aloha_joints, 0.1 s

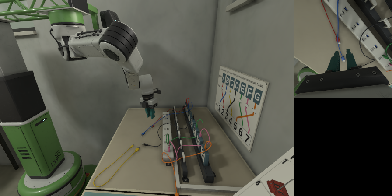R joints 42 94 -136 134 52 -52 -130, 685 66 108, 6 8 -99, 81 -58 1, 23. Torso joints 505. Base. Camera 752 -680 514, -10 93 -36, 99 9 -6
[0.730, 1.649, -2.369, 2.341, 0.907, -0.903, -2.277, 0.24, 0.505, 0.000, 0.000, 0.000]

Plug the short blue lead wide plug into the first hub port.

[0.763, 1.606, -2.418, 2.361, 0.906, -0.980, -2.449, 0.24, 0.503, 0.000, 0.000, 0.000]
